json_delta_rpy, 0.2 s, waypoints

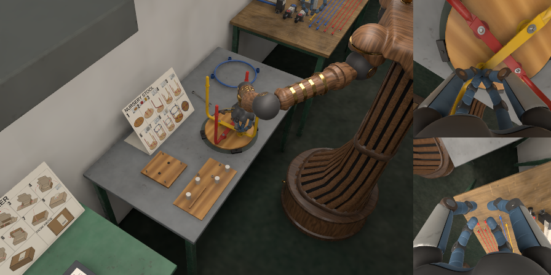R 539 -487 388, 0 0 -100, 43 -90 0, 40, tips 0 -30 179, 30 0 179, 0 30 179, -29 0 178. L 542 346 72, 0 1 -100, 100 -2 0, 5, tips 0 12 179, 12 0 179, 2 -13 179, -12 0 179. Base. Camera -42 1617 1579, 35 -55 -75, -84 -54 1

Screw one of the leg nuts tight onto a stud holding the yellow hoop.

{"right": {"position": {"x": 0.3, "y": 0.1, "z": 0.1}, "index": {"index_x": 0.1, "index_y": 0.0, "index_z": 0.0}, "middle": {"middle_x": 0.0, "middle_y": 0.1, "middle_z": 0.0}, "ring": {"ring_x": -0.1, "ring_y": 0.1, "ring_z": 0.0}}, "left": {"position": {"x": -0.2, "y": 1.0, "z": -1.4}, "rotation": {"roll": -0.3, "pitch": 0.4, "yaw": -17.5}, "grip": 0.00, "thumb": {"thumb_x": 0.0, "thumb_y": -3.1, "thumb_z": -1.9}, "index": {"index_x": -3.4, "index_y": 0.6, "index_z": -1.4}, "middle": {"middle_x": 1.8, "middle_y": 4.2, "middle_z": -1.9}, "ring": {"ring_x": 3.4, "ring_y": -0.1, "ring_z": -1.8}}, "base": {"forward": 0.0, "left": 0.2, "turn_left": 0.0}}
